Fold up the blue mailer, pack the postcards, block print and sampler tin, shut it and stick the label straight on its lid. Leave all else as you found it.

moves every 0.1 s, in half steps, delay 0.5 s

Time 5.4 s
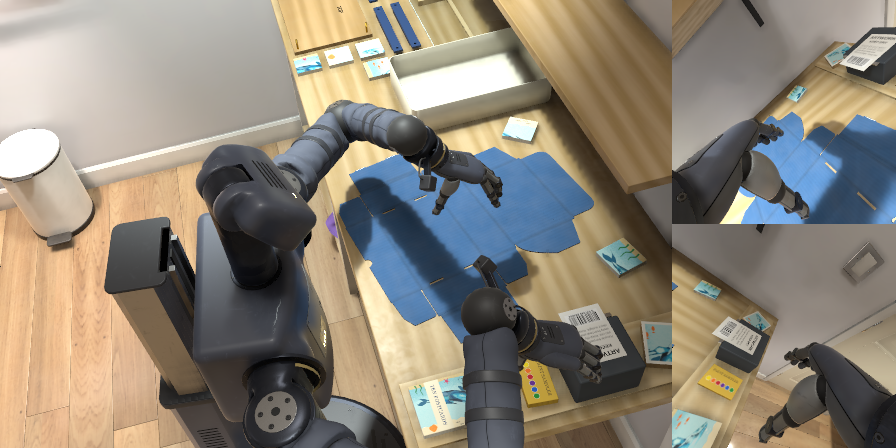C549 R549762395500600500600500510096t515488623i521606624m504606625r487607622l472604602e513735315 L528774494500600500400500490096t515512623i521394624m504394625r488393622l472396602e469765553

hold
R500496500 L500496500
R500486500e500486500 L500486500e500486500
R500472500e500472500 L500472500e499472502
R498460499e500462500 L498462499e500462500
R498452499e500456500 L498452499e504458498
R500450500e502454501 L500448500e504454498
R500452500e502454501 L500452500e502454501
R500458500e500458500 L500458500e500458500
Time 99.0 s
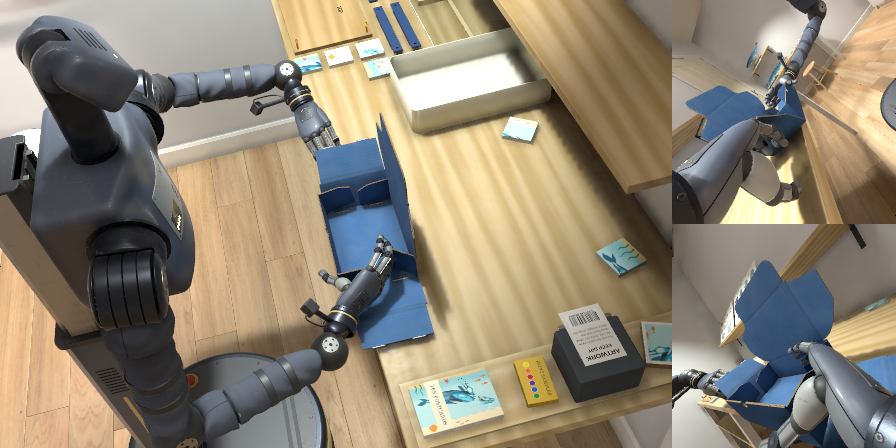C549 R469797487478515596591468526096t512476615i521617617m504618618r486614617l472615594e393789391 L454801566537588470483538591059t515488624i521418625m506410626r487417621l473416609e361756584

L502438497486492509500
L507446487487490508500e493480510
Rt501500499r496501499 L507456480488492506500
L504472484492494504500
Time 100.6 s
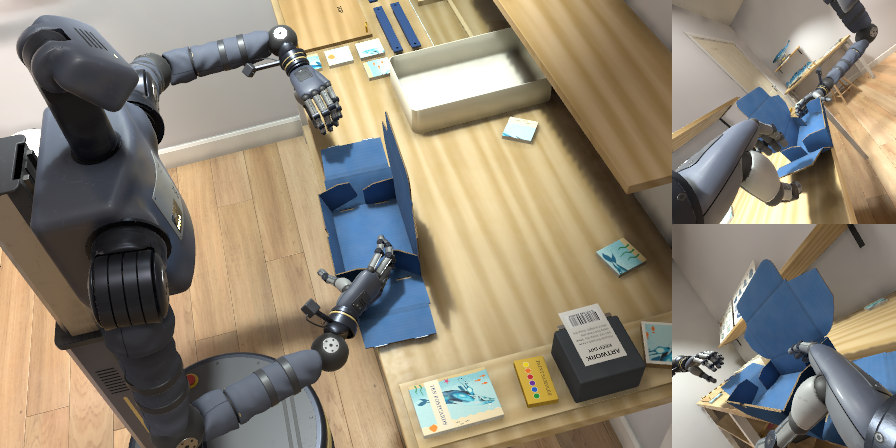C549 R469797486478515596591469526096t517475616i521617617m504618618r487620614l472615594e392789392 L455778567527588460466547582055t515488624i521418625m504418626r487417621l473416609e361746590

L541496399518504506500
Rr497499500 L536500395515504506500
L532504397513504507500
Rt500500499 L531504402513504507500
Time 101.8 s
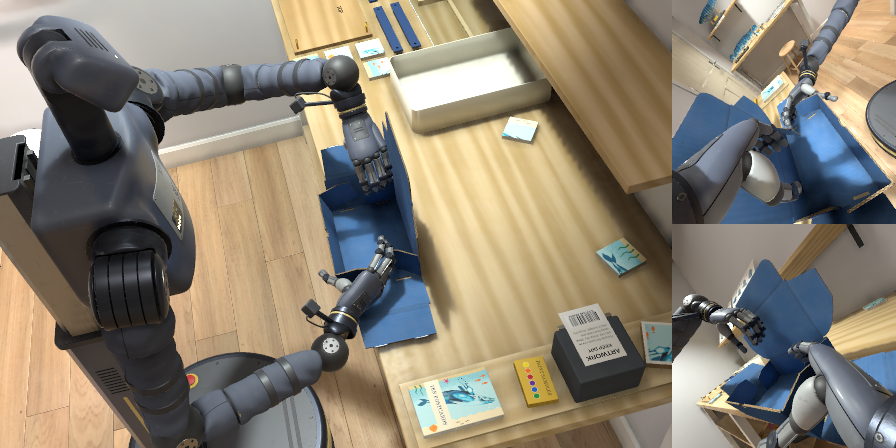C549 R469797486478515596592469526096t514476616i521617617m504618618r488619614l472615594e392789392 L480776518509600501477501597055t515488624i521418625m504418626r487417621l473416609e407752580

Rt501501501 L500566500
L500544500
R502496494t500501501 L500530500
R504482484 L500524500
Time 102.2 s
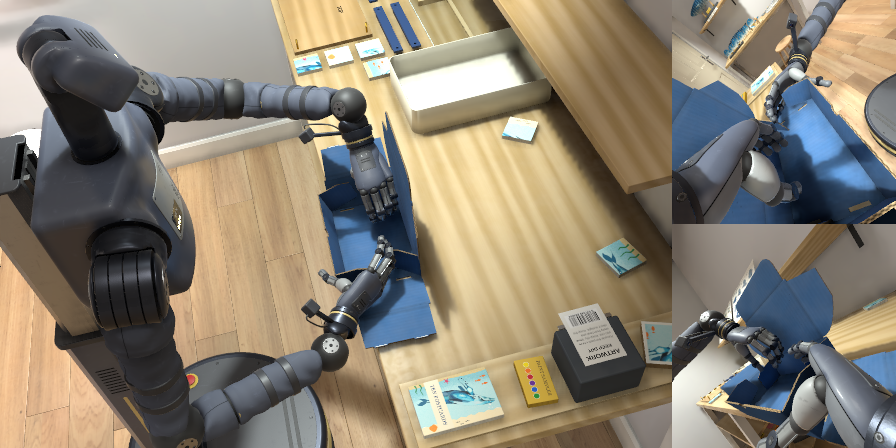C549 R469797486478515596592469526096t515476615i521617617m504618618r488619614l472615594e392789391 L480796516508600502477500597055t515488624i521418625m504418626r487417621l473416609e406759575

R510472473499500504500 L499524502
R517468463499502509500t500499500r498500501
R525470459497502510500r499500501
R528470458498502513500r501500500 Li500498501
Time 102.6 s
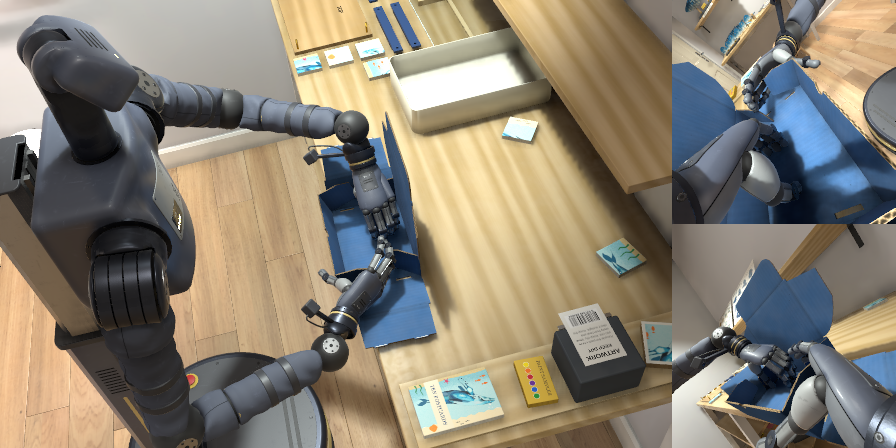C549 R469797486478515596592469526096t516476616i521617617m504618618r488619614l472615594e392789391 L480809516508600501477501597055t515488624i521418625m504418626r487417621l473416609e403763573

R532472469498502513500r502499500 Lt500498501
R539478484497500515500 Lt500497501
R549482501497500518500r501500500e565482468
R561484514496500522500 Lt500497500i499497500
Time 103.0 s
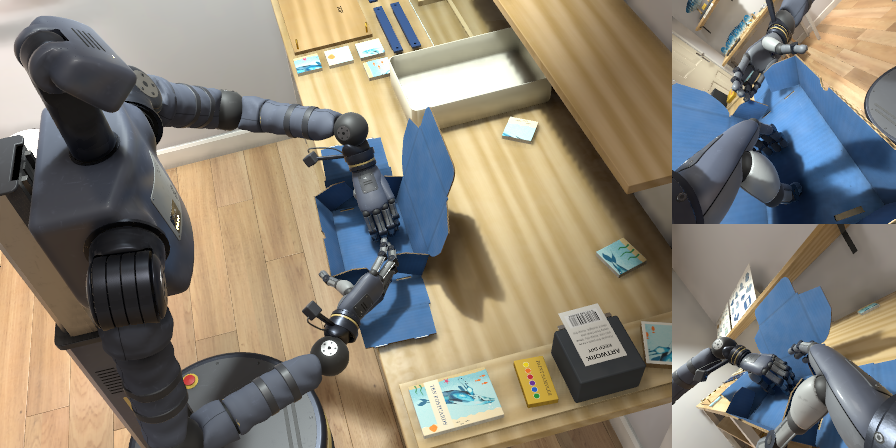C549 R471791479479515596593473525096t515476617i521617617m504618618r485619615l472615594e394787385 L481809516509600501477501597056t515490624i521419625m504418626r487417621l473416609e403764572

R565486520496500522500
R559488518496502519500
R542492513497502515500
Lt500497500i500497500
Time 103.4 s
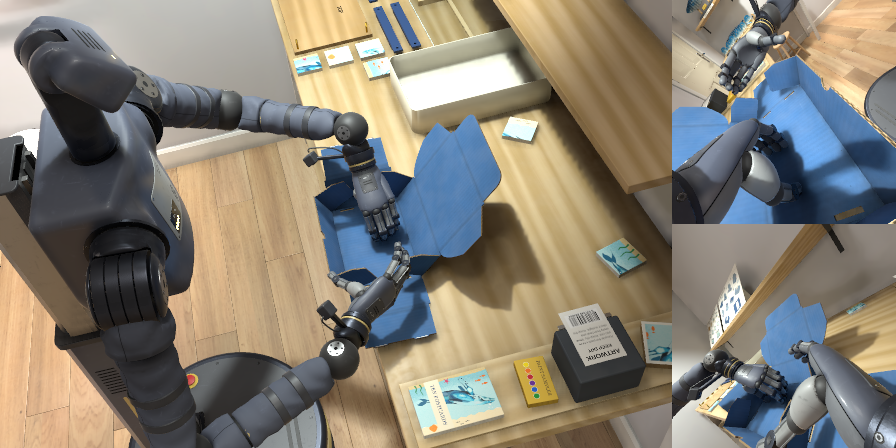C549 R478785473478515596595483525096t515475616i521617617m504618618r487618615l472615594e401784375 L481809516509600501477501597055t515489625i521419626m504418626r487417621l473416609e403764572

hold
hold
R503502502
Rt498493495i500509494m500508494r500508493l499505496 Li500497501
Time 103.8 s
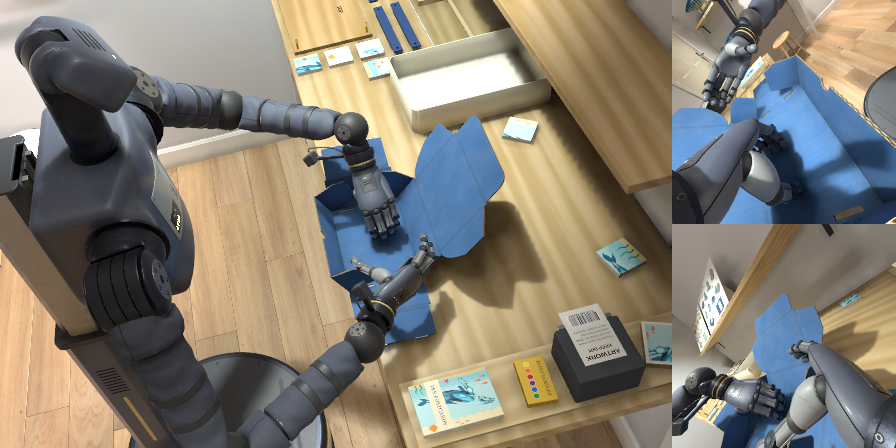C549 R490782477476514596597498525096t515475616i521617617m504618618r487619615l472615594e418779372 L480809516509600501477501597055t515489624i521419625m504418626r487417621l473416609e403764572

Rt498489491i500512490m500511491r501510491l498508491
Rt500491492m500510492r500510491
Rm500505495l498506493
Rt501498497l499502498 L500524500502500501500t501497500
Rl500501499
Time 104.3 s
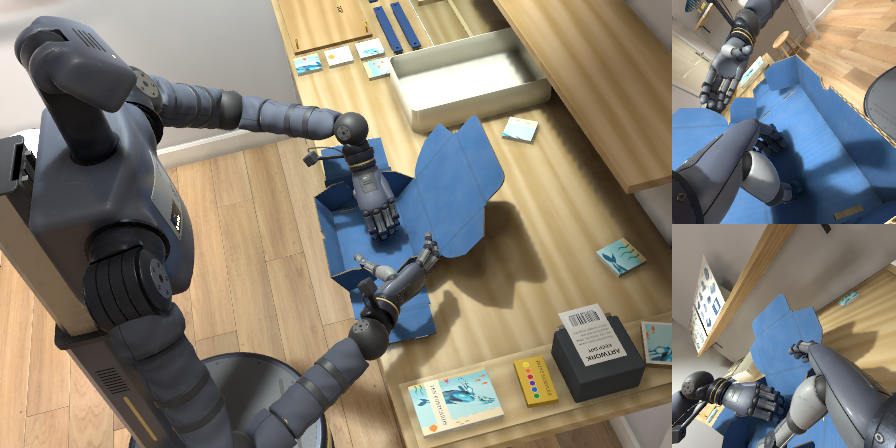C549 R491782477476514596597500524096t515475616i521617617m504618618r487619615l472615594e421778372 L480809516509600502477501597055t515489624i521418625m504418626r487417621l473416609e403764572

R499502502l500501499
R489502502l500501499 Lt500496500i499496500
R486508505
R492518511
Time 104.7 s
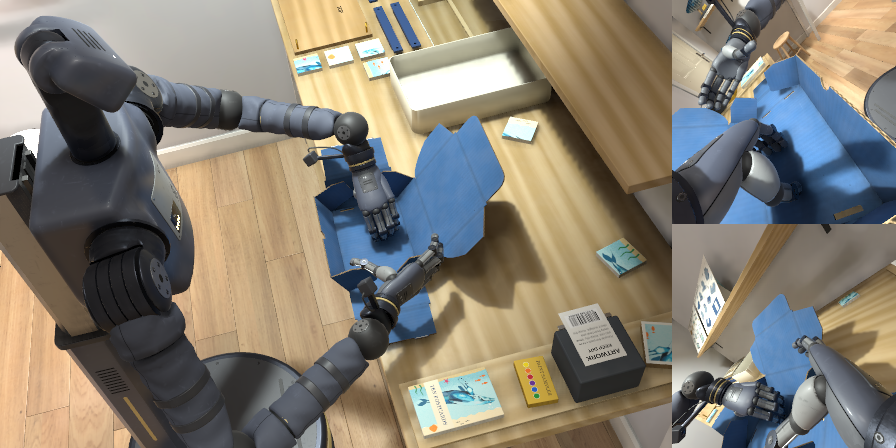C549 R491782478476514596597500524096t515465608i521629607m504630609r487630605l470623585e421778372 L480809516509600501477501597055t515489624i521419625m504418626r487417621l473416609e403764572

R498522520 Lt501496501
R499522529 Li500495501
R497520525 Lt501495501
R491514516
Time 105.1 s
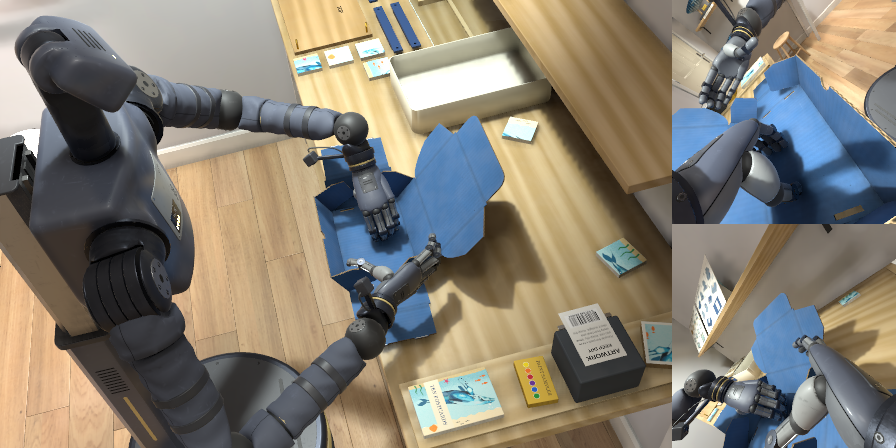C549 R489782478476514596597500524096t515464606i521629607m504630608r487631604l469625583e420778371 L480809516509600501477501597055t515489624i521419625m504418626r487417621l473416609e403764572

R483510503500498500500 Lt501496500
R474508496500494500500 Li500495500
R464512492500492497500r500500501
R458516487500490493500
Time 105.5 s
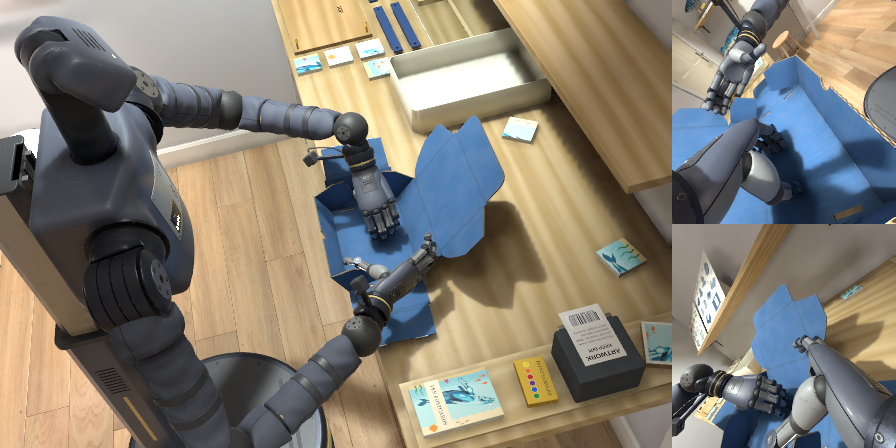C549 R487786482476514596597500525096t515464606i521629607m504630608r487631604l469625583e419780374 L480809516509600502477501597055t515489625i521419625m504418626r487417621l473416609e403764572

R462520488501490491500
R473522493503494490500r498498501 Lt501496499
R485522497502498487500r497498501
R490524497503500485500
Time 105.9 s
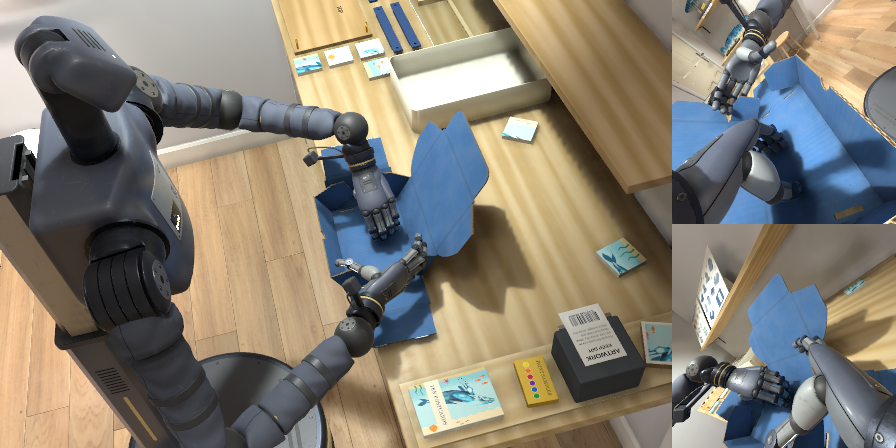C549 R482787483473514595596499527096t515464606i521629607m504630608r489631603l469625583e416781375 L480809516509600501477501597055t515488625i521419626m504418626r487417621l473416609e403763572

R494524498504500481500r497499501
R497526500505500476500 Li499495500
R502524504506502477500r497499501 Lt500495500
R504520505504506484500
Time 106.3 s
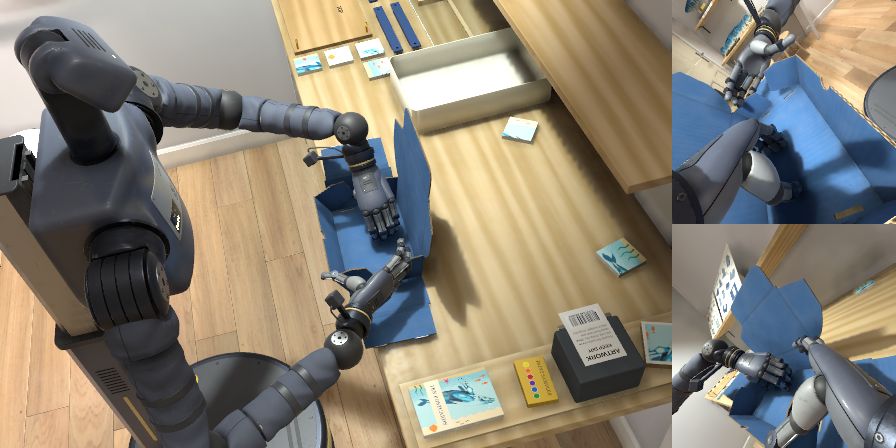C549 R474791480470516594594490532096t515464606i521629607m504630608r489631604l469625583e407783375 L481809516509600501477501597055t515489624i521419625m504418626r487417621l473416609e403764572

R507512507504508491500r496498502
R511504508504510498500
R519498508502510504500
R524492508501506508500 Lt501495501
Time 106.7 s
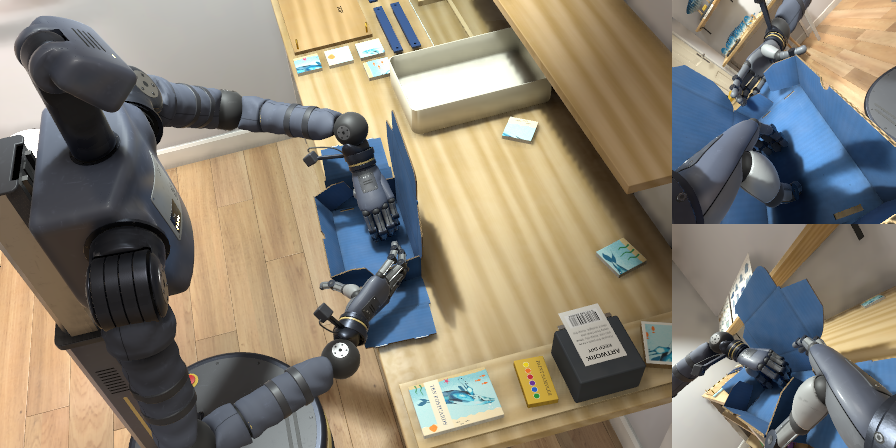C549 R472795480473518595591473531096t515464606i521629607m504630608r489631604l469625583e400787382 L480809516509600501477501597055t515489624i521418625m504418626r487417621l473416609e403764572

R524492508500502510500r497500500
Li500495501
R509500504499500504500r497500500
R505502504t503500501 Lt501495500
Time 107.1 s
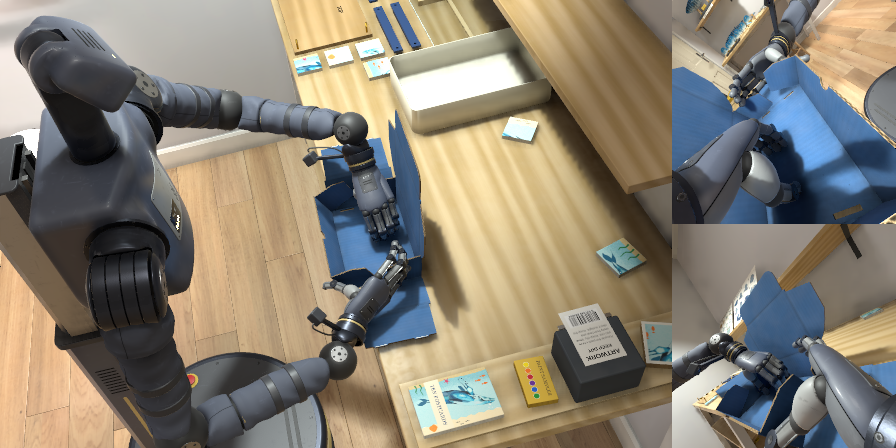C549 R473796481480516597590465524096t515463606i521629607m504630608r488630605l469625583e395789390 L480809516509600501477501597055t515488624i521418625m504418626r487417621l473416609e403764572

hold
Rt504501501i500499501m500499501r497498501l500499501 Li501497500
Rt502508507i500491508m500491508r499490508l502492509 Lt501494500i500501500m500502500
Rt502509509i500496504m500497503r500494505l501496505 Lt500489499i500504500m500503499
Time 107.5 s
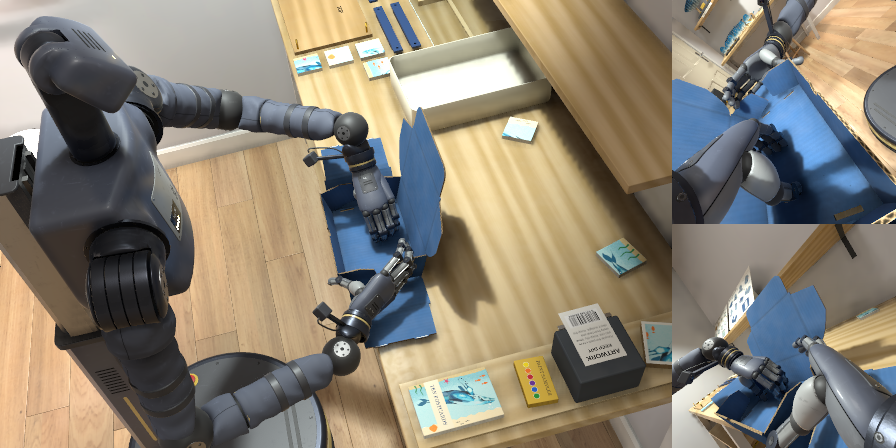C549 R476795482481516597592468523096t513463606i521629607m504630608r488631605l469625583e397789390 L480809516509600502477500597056t515489625i521417625m504418626r487417621l473416609e403764572

Rt501510506i500496502m500498500r500495504l501497504 Lt501485498i500507499m500504499
R504504505t501503501i500502498m500503497 Lt501486498m500502499
Rt501505502i500499501m500499501r498495504l501497503 Lt501492499i500505500
R504504508499502504500 Lt501497500i500504500m500498500
R504506505t501504503 Lt501500501i500503501
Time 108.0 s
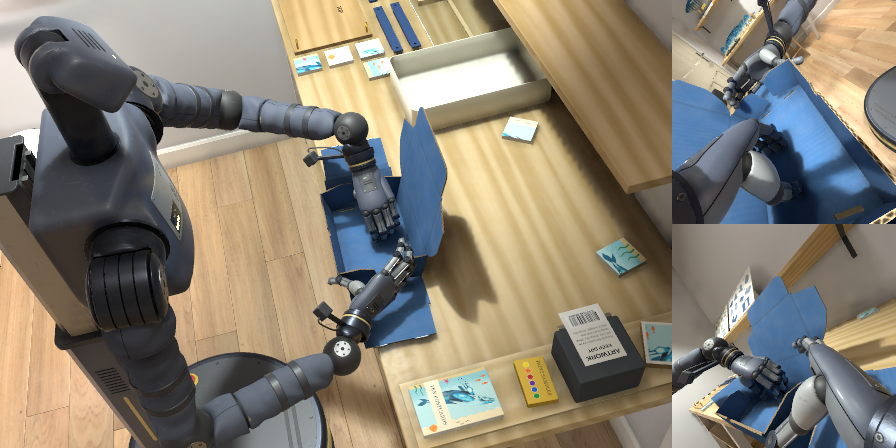C549 R476794482481516597592468523096t514464607i521627609m504628610r488629606l470623586e397789389 L481809516509600501477501597056t515489625i521417626m504418626r487417621l473416609e403764572

R504506505i500499501m500499501 Lt501501501i500502501
Rt501503503i500499501m500499501l500499501 L498510506t501502500i500501500
Rt501503502i500498501r497498502 L498492506t501503500m500499500
R504506505t500504502m500498501r497497502l500499501 L498458506500502500500
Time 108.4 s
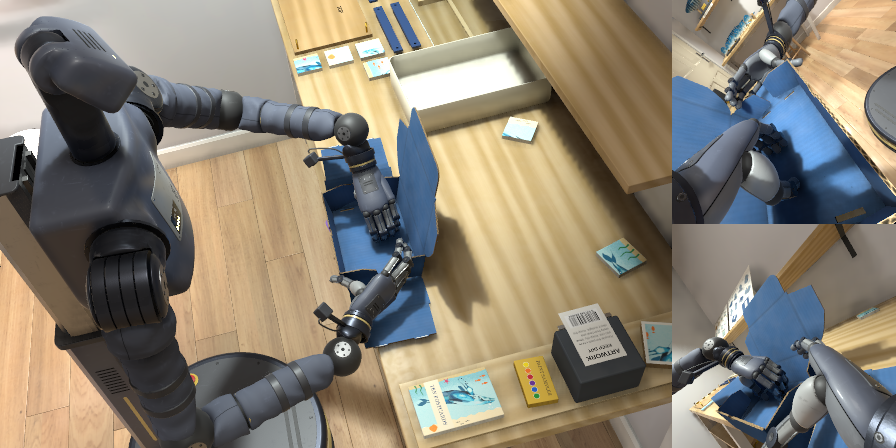C549 R477795482481516597592468524096t514469611i521625611m504627611r490625610l471619590e397788389 L481809516509600501477501597048t515483624i521418625m504422625r487417621l473416609e403764572

Rt500504502i500498501m500498501r497496502l500498501 L496418502500502497500t500504500i500499500m500498500
Rt499504502i500498501m500498501r496496502l500498502 L493400500498502496500
Rt499504502m500498501r496497502 L493396500498500496500
Ri500499501 L494406505498500496500
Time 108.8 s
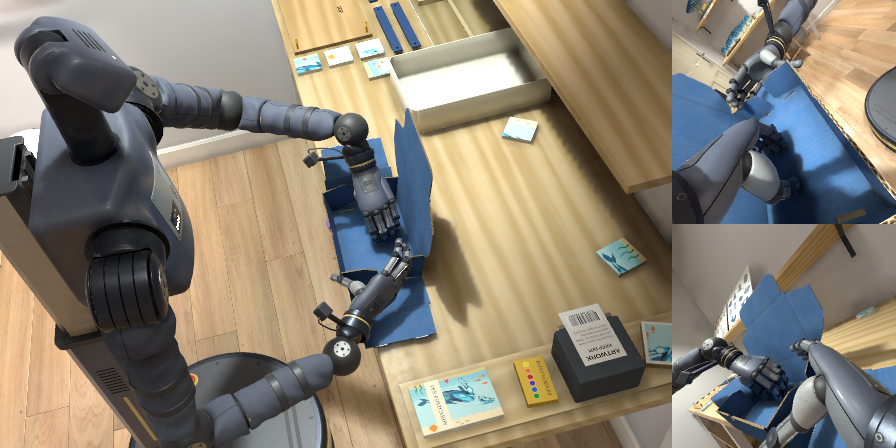C549 R477795482481516597592468523096t515471613i521623613m504624613r490622612l471617592e397789389 L481809516509600501477501597049t515483624i521418625m504420625r487417621l473416609e403764572

Ri500499501m500499501 L492422511496500495500
Rm500499501r497497502l500499501 L489440526495500496500
Rt500504502i500498501m500498501 L486456544494500498500
Rt500505503i500497502m500498502r497496502l500498501 L483474564492498497500
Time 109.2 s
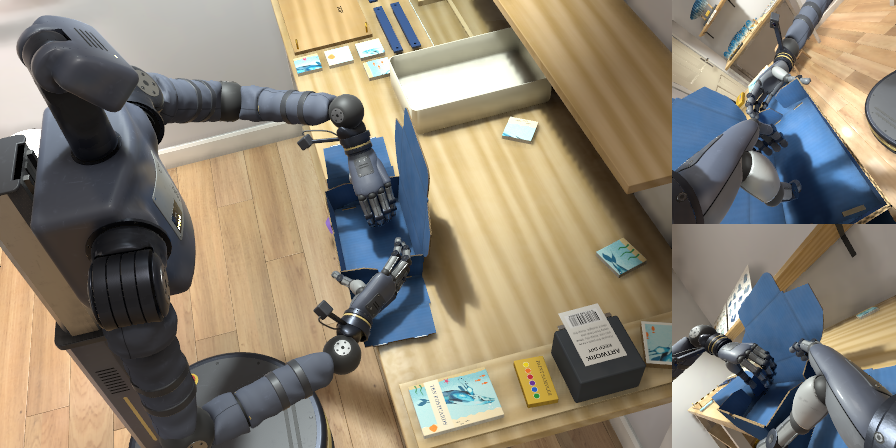C549 R477795483481516597592468523096t516474615i521620614m504622614r491620613l471615594e397789390 L479794516511599501478502598054t515487624i521419625m504418625r487417621l473416609e404759576

Rt500506503i500497502m500498502r496497502 L482488580490498497500
Rt500507503i500497502m500497502r496497502l500499501 L479494594488498499500
Rt500508503i500496502m500497501r496497503l500499501 L478496600487496498500
Rt500508503i500496502m500497501r497496503 L475496603488496496500
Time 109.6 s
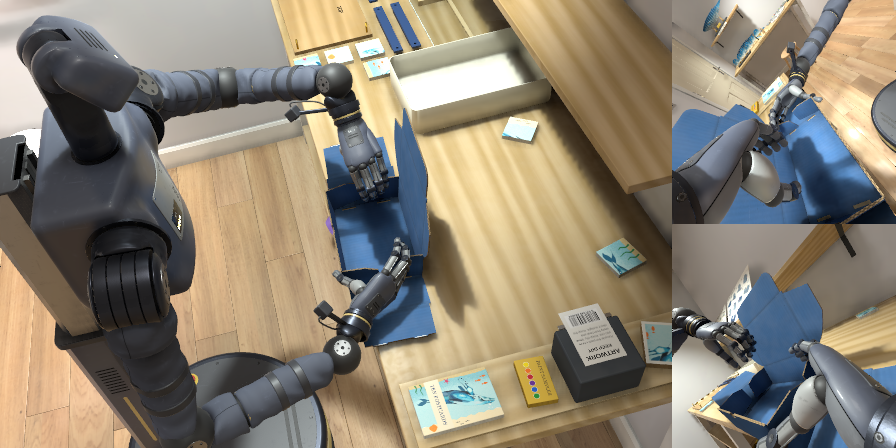C549 R477795483481516597592468523096t515476616i521619615m504621615r491619614l471614595e397789390 L477776519515599498478505597055t515488624i521418625m504418625r487417621l473416609e403753581

Rt500508503i500496502m500497502l500498501 L475496603487496498500
Rt500507502r497496502l500498501 L476506596480494498500
Rt500502501i500499501l500498501 L477520584474492496500
Rt500498500i500501500r497496502l500499501 L479530571469492495500
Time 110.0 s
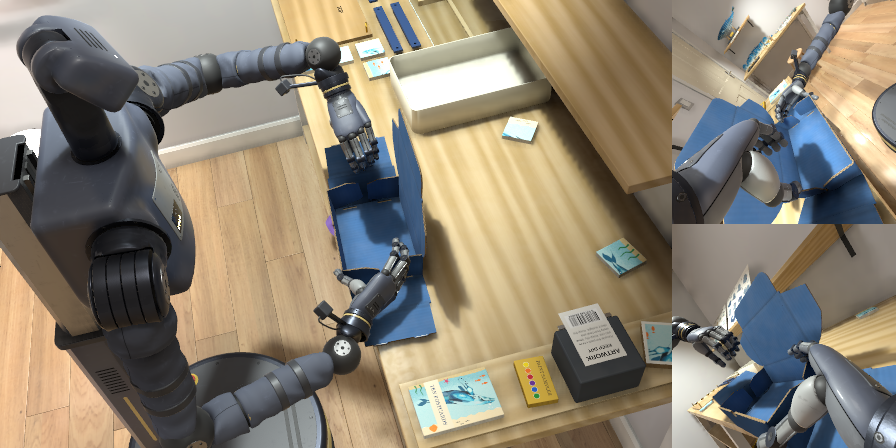C549 R477795483481516597592468523096t515481618i521615618m504618617r491617615l471612596e397789390 L473772536517598491477513596055t515488624i521418625m504418625r487417621l473416609e392748588

Rt500497499m500499501r497495503l500498502 L481534560466492495500
Rt501498499r497495503 L486532547472492497500e487518491
Rt501498499r497495502l500498502 L489524532481494499500
Rt500498499i500501500 L493512517488496499500
